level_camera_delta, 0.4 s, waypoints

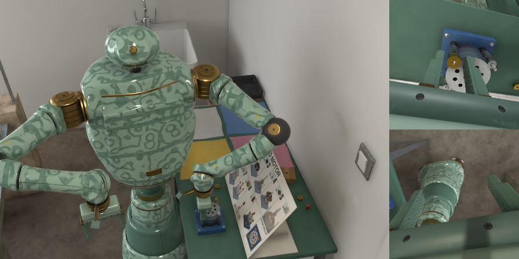R -304 1060 806, 1 100 1, -94 1 -33, 98. L 0 1231 1003, -2 100 2, -12 -2 99, 30. Base. Camera 1335, -2 63 77, 100 2 0

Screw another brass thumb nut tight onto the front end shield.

R500500500 L501500500500495500497 B500500500
